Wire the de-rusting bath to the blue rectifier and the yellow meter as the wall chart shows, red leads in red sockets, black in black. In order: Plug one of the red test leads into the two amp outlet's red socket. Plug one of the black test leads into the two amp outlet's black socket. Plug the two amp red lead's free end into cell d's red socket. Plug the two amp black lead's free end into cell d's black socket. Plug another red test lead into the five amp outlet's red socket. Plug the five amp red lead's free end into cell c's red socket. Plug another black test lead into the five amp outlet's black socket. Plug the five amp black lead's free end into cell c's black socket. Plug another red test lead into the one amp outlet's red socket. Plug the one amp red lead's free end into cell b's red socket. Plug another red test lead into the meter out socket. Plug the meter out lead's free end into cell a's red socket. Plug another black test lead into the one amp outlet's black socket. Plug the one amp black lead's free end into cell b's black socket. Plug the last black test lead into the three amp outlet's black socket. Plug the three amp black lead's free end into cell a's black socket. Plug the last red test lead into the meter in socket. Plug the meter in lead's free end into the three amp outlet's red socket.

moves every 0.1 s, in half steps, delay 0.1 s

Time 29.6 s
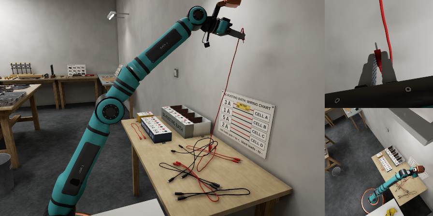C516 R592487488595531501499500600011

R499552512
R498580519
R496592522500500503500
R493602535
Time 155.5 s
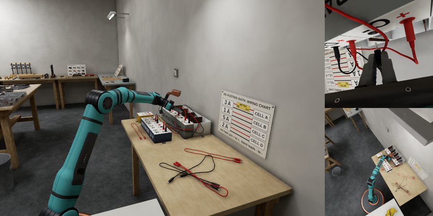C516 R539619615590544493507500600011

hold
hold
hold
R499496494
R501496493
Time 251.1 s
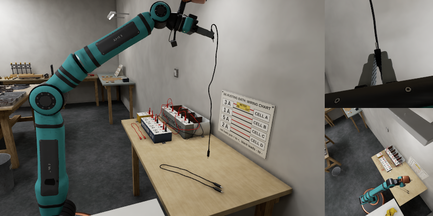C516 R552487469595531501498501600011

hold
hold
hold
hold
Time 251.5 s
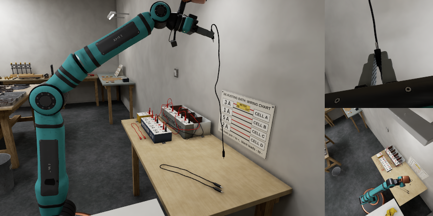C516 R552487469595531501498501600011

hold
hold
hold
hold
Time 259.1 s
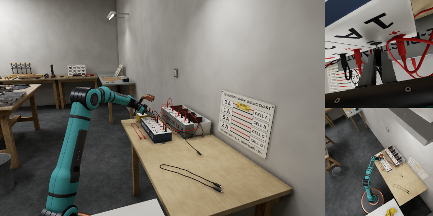C516 R485634632584554501499500600011

hold
hold
hold
hold
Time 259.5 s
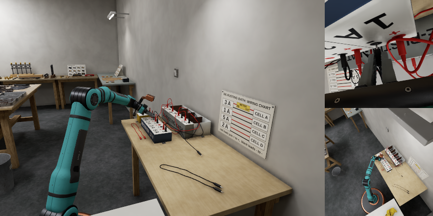C516 R485634632584554501499500600011

hold
R502504497
R502512497
R502520497
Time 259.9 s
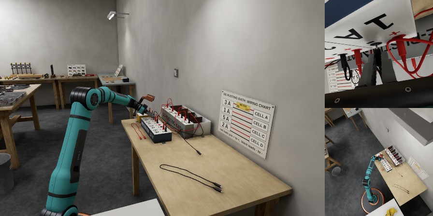C516 R485634632584553501499500600011

R502526497
R502524497
R502524497
hold
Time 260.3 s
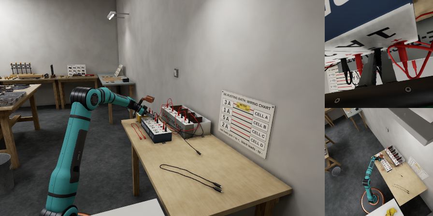C516 R484637632585552502498499600011

hold
R502508497
R502500497
R502496497
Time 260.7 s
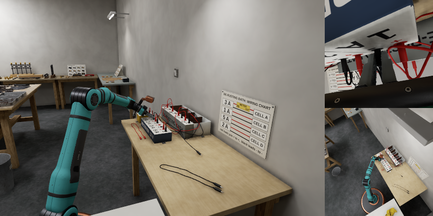C516 R484637632585552501499500600011

R502494497
hold
hold
R501496496501500498513
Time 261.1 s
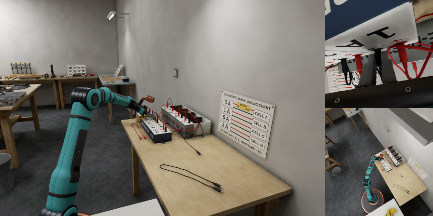C516 R485637632584554501499500600011

R497496498
R475490496
R451476498497498500500
R440442496489490504500
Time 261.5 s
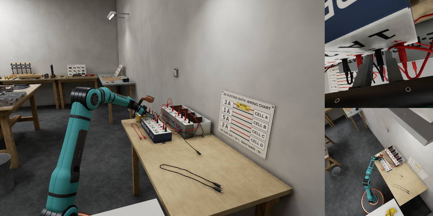C516 R481635632585553501498501600024

R444408497477480507500
R465376490464468510500
R487368477455460513500
R522394449444456517500
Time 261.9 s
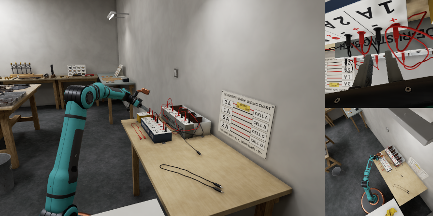C516 R473616630581559504480521596024

R551432418436456521500
R578476393433460524500
R590502380435462525500
R595518374438464528500
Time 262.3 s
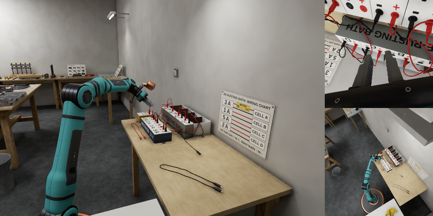C516 R486609613570571497451551571024

R597520372444462530500
R594522373449462534500
R595522374453460534500
R595520374456458537500
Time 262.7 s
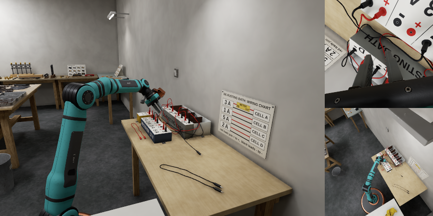C516 R502613592558580488429558540024

R594520376461456538500
R594520376465454539500
R593520377471452538500
R596520377477450540500
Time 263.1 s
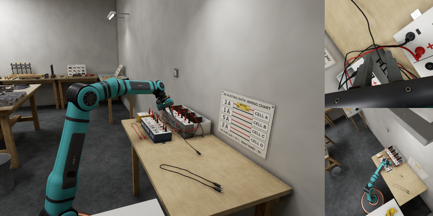C516 R520617569542589481410543503024

R594518378482448539500
R596518380486448537500
R593520380490446535500
R594524383496446535500
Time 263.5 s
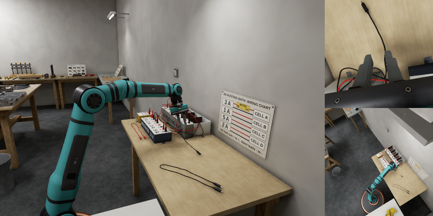C516 R538621547525595482407518468024

R590532387498448532500
R575550406502458524500
R555568429502468517500
R533570457501482508500
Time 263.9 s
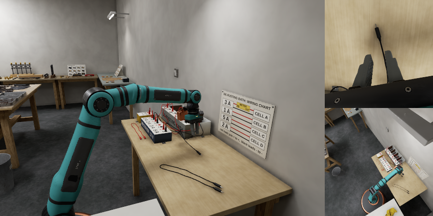C516 R555631526510599488421501439024

R516556477500492503500
R505532491
hold
hold
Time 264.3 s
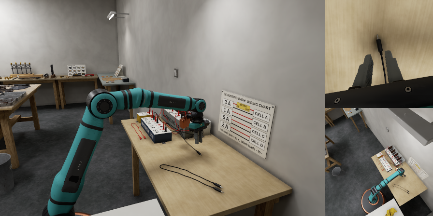C516 R557639523509599489423500436024

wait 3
R498498503
hold
hold
R497498500
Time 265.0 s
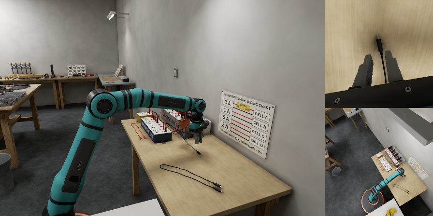C516 R557639523509599489423500436024

hold
hold
R499522494
R501546493
R503562490
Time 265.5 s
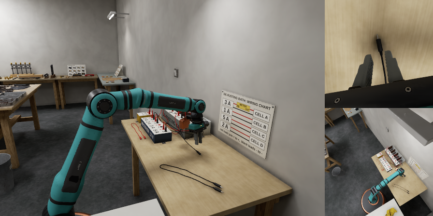C516 R557642523509599489423500436024

R503560492
R503552492
R502542494
R501524496
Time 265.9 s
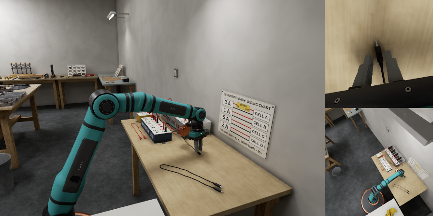C516 R558653522509599489423500436024

hold
hold
hold
R500498500500500500476
hold
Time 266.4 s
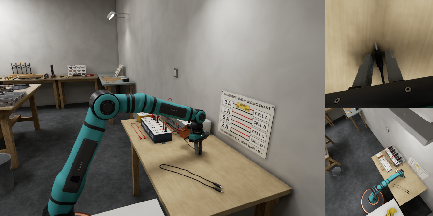C516 R558655521509599489423500436024

hold
hold
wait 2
R496470502
R495440506500504497500
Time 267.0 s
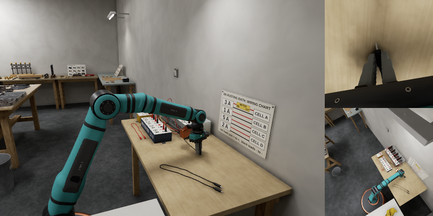C516 R558655521509599489423500436011

R488402521499512492500
R481384541499524484500
R469378569500538474500
R461382589503550464500
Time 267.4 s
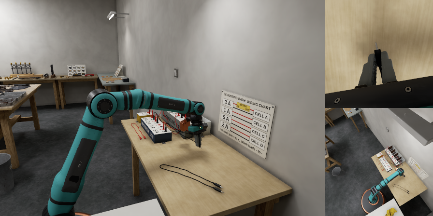C516 R556638527514598487417505444011

R457388604507558458500
R455390607514560455500
R454394608522560456500
R454394611527558452500
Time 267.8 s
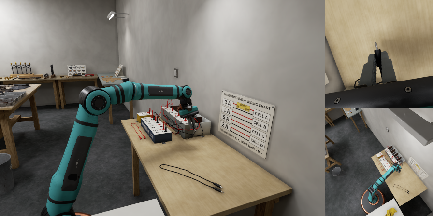C516 R548617546534592483407530479011

R453396613532558452500
R455400614537558453500
R456410618543556455500
R457422624547556456500
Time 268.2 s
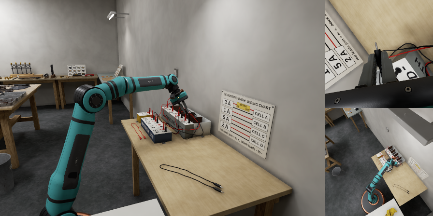C516 R541600565552584484418554517011

R459438631552554456500
R461454635553552458500
R465474640556548460500
R466490645558546461500
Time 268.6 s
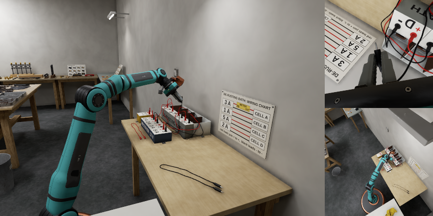C516 R533588589569571487449561561011

R469508648561544464500
R472524650561540464500
R476538646561536467500
R480550636559532470500
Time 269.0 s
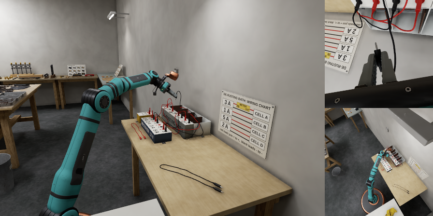C516 R526589621583556490487535593011

R491568612552526475500
R504586586542518479500
R515598549525510487500
R520598523515506494500
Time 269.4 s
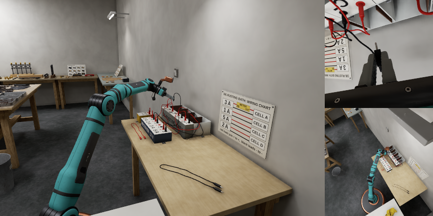C516 R525603641589545493506504600011

R519580505
R514558498
R508530496
R504512495
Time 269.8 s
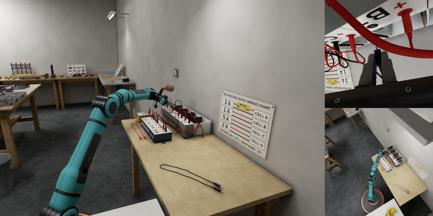C516 R528617643590544493508500600011

hold
hold
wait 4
R501494496
hold
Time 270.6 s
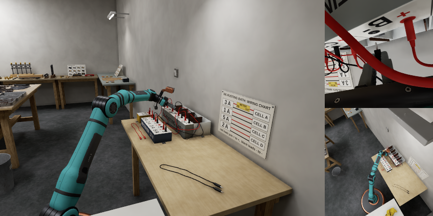C516 R529618643590544493508500600011

hold
hold
R501504498
R504512498502498501500
R504518498
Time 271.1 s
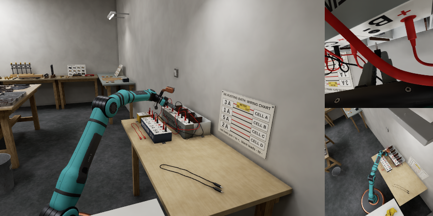C516 R529619643590544493508500600011

R502516497
R500512497
R498510499
R498508499
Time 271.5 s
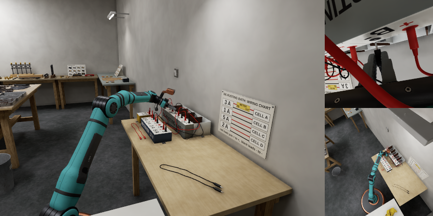C516 R530622643589544494507500600011

R500506497
R500502497
hold
hold
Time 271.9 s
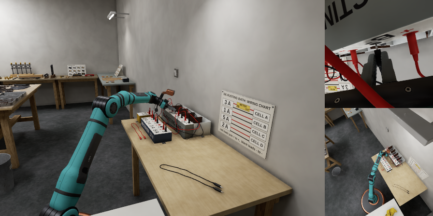C516 R529624643590544494507499600011

R501506496
R501512496
R501520496
R501524496499502502500
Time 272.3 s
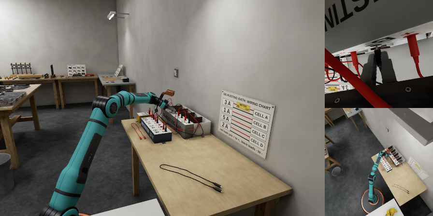C516 R529625643590544495507499600011

R502524497
R501524498
hold
hold
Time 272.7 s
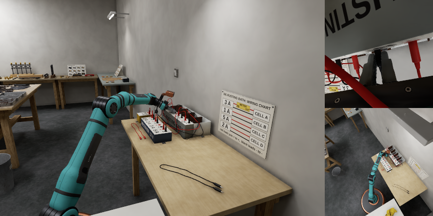C516 R529627643590543494507499600011

R502506497
R502498497
R502496497
R501494496
hold
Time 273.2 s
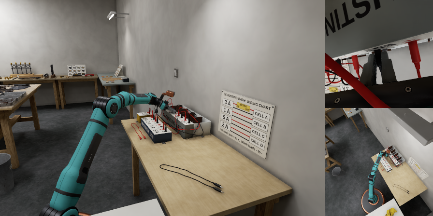C516 R529627643589545493508500600011

hold
R501494496500500500513
R497496498
R476490499
R453482502498498499500
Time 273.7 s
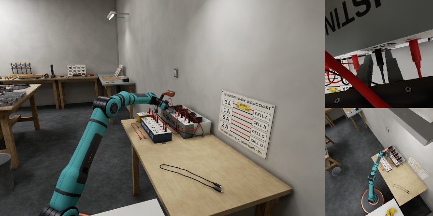C516 R529626643589545493508500600024

R440448502493492499500
R445414503486484502500
R460380497476476504500
R476368482465468506500
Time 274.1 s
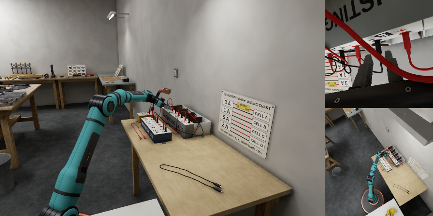C516 R520619644589545496503504600024

R496388444451464510500
R509424403440464512500
R522470370438466515500
R525502357439470516500
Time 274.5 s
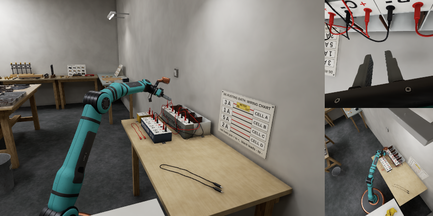C516 R518599635587549501481533593024

R528520350441474517500
R528524350442474519500
R528524350444474520500
R529522348448474521500
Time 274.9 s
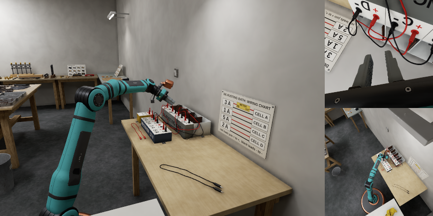C516 R523601608581558495460562568024

R529524348450474522500
R529524348452474523500
R528524350454474523500
R530522351457474523500
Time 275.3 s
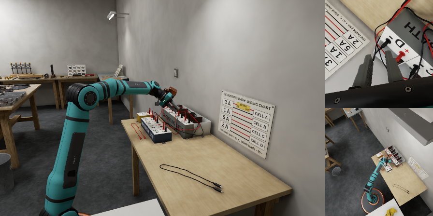C516 R530607577573567487439573532024

R530522351459472524500
R530524351460472525500
R528524350462472526500
R528524350463474525500
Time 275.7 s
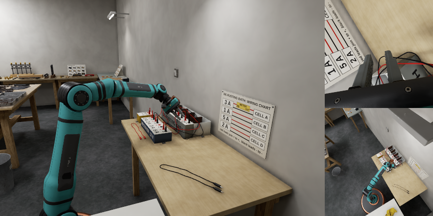C516 R535611552567572482427568504024

R528522350466474524500
R527522351468472525500
R528522352471472528500
R528522352472472526500
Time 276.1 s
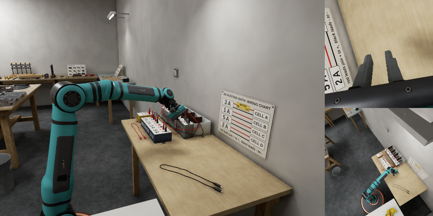C516 R540616524558578477419553476024

R528524352475472526500
R528522352478472526500
R528522352478472526500
R528522352479472527500
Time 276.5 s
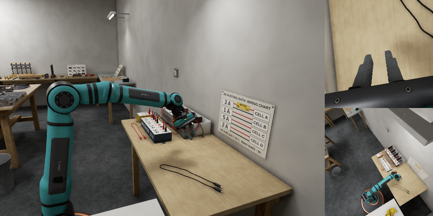C516 R546621497549583474418533453024

R527522354480472525500
R529524355483472525500
R531528359486472522500
R532536368487474520500
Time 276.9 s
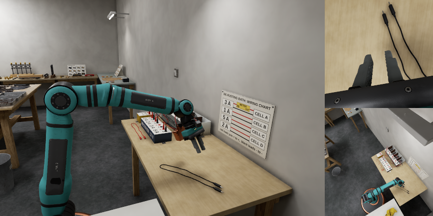C516 R551626469540587472425513435024

R532550391491480515500
R534562417494488511500
R528560448496494505500
R520548470
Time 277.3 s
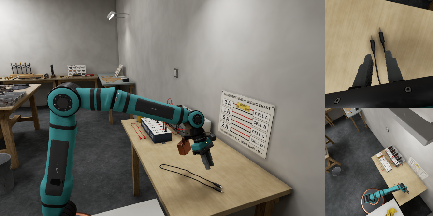C516 R558635448534590472434501425024

R510526487
hold
hold
hold
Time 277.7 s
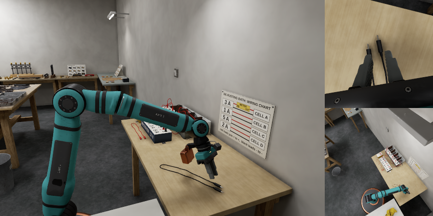C516 R561642444534590471435500424024

hold
hold
R496498505
hold
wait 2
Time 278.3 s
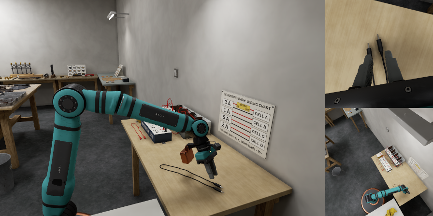C516 R560642444534590471435500424024

R502518494
R510540487
R516556482
R518554481
R515544484
